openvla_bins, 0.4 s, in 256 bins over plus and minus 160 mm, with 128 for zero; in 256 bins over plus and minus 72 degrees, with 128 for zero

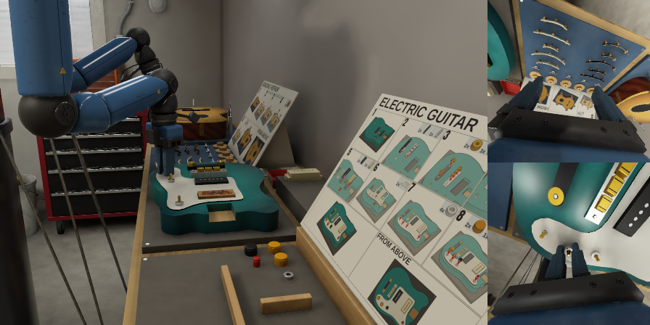R -205 20 1051, -2 96 28, 74 20 -65, 16. L -251 -187 1315, 34 86 38, -33 -27 91, 94. Base. Camera 1260, 1 -96 -28

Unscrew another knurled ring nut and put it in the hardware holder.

128 126 128 128 128 128 21 128 128 128 128 128 128 255 128 128 128
